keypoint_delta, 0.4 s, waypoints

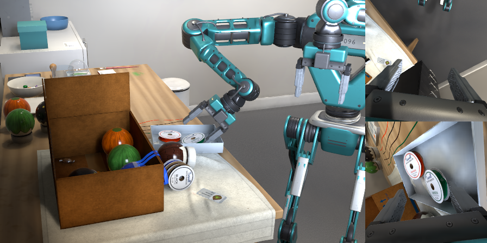R 53 592 1314, -73 68 2, 68 73 -1, 86. L 344 373 1055, 0 100 0, 89 0 -45, 94. Camera 653, 1 39 92, 100 -1 0

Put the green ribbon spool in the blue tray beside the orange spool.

R531459500 L500500500
